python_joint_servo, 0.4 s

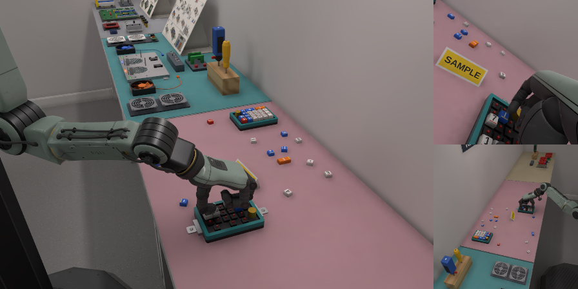R joints 12 2 101 25 -68 -38, 585 -9 37, 9 4 -99, 92 39 10, 32, tips 20 21 132, 21 93 135, 8 53 89, -13 48 80. Torso joints 764. Base. Camera 647 -619 603, -12 83 -54, 99 14 0
arm.servo_j([0.218, 0.027, 1.767, 0.441, -1.185, -0.658])
arm.gripper.move(0.032)
arm.move_thumb(0.020, 0.021, 0.132)
arm.move_index(0.021, 0.093, 0.135)
arm.move_middle(0.008, 0.053, 0.089)
arm.move_ring(-0.013, 0.048, 0.080)
torso.move(0.764)
base.move(0.000, 0.000, 0.000)

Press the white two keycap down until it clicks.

arm.servo_j([0.218, 0.027, 1.721, 0.451, -1.147, -0.679])
arm.gripper.move(0.035)
arm.move_thumb(0.021, 0.019, 0.134)
arm.move_middle(0.008, 0.053, 0.090)
torso.move(0.763)
